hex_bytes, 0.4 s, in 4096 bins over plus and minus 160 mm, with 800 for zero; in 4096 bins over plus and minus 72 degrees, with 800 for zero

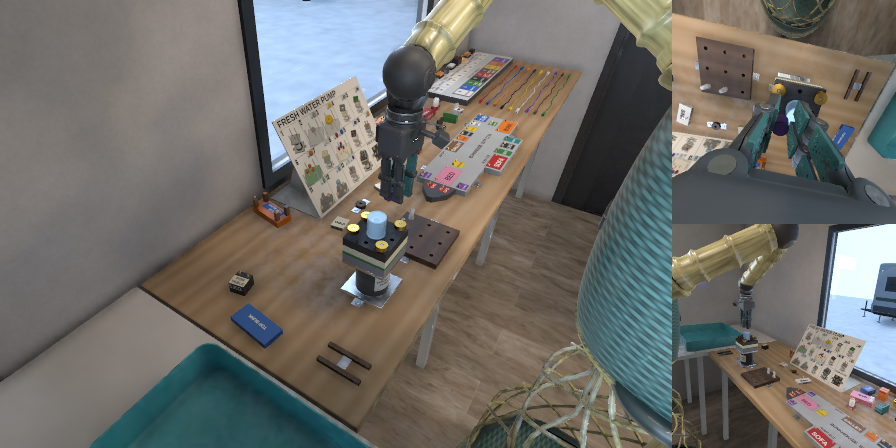R 120 470 700, 0 100 0, -64 0 -77, 20. Base. Camera 744, 0 63 78, 100 0 0

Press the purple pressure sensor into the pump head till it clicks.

96A9219E480D7FD782E82800800800
